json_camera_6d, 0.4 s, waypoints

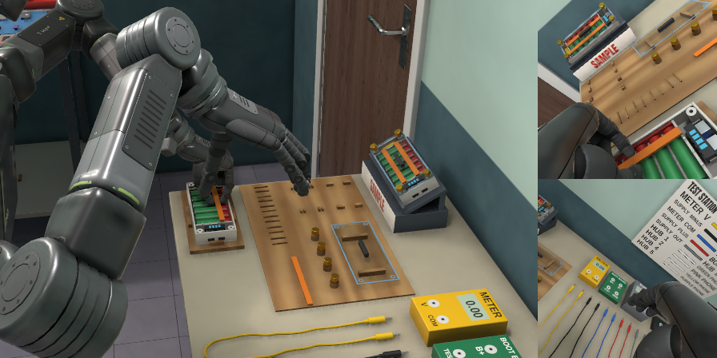R -22 4 952, 0 85 52, 98 -10 16, 96, tips 15 -12 123, 21 106 124, 4 106 125, -13 107 122, -28 104 102. L -105 38 1503, 3 87 49, -98 12 -15, 2, tips 15 -36 124, 16 -61 126, 7 -44 66, -10 -42 59, -22 -41 54. Base. Camera 856, 0 -85 -52
{"right": {"position": [-0.022, 0.004, 0.952], "rotation": [-0.190, -0.511, 0.838, 0.982, -0.096, 0.165], "gripper": 0.096, "thumb": [0.015, -0.012, 0.123], "index": [0.021, 0.106, 0.124], "middle": [0.004, 0.106, 0.125], "ring": [-0.013, 0.107, 0.122], "little": [-0.028, 0.104, 0.102]}, "left": {"position": [-0.105, 0.038, 1.503], "rotation": [0.187, 0.480, -0.857, -0.982, 0.121, -0.146], "gripper": 0.002, "thumb": [0.015, -0.036, 0.124], "index": [0.016, -0.061, 0.126], "middle": [0.007, -0.044, 0.066], "ring": [-0.010, -0.042, 0.059], "little": [-0.022, -0.041, 0.054]}, "base": [0.000, 0.000, 0.000]}

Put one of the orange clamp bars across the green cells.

{"right": {"position": [-0.022, 0.004, 0.952], "rotation": [-0.191, -0.512, 0.838, 0.982, -0.096, 0.165], "gripper": 0.096, "thumb": [0.015, -0.012, 0.123], "index": [0.021, 0.106, 0.124], "middle": [0.004, 0.106, 0.125], "ring": [-0.013, 0.107, 0.122], "little": [-0.028, 0.104, 0.102]}, "left": {"position": [-0.095, 0.031, 1.499], "rotation": [0.187, 0.509, -0.840, -0.982, 0.099, -0.159], "gripper": 0.006, "thumb": [0.016, -0.032, 0.124], "index": [0.016, -0.062, 0.126], "middle": [0.007, -0.045, 0.070], "ring": [-0.010, -0.042, 0.061], "little": [-0.021, -0.039, 0.057]}, "base": [0.000, 0.000, 0.000]}
